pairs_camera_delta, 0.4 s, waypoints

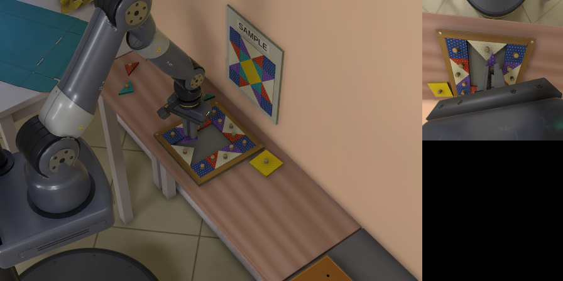R -55 -23 1918, 2 65 76, -85 -39 36, 9. Base. Camera 1496, -1 -65 -76

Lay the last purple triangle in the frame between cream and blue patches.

position x=+14 y=+37 z=-22 rotation rx=-0.5 ry=-10.1 rz=-11.7 grip=-9
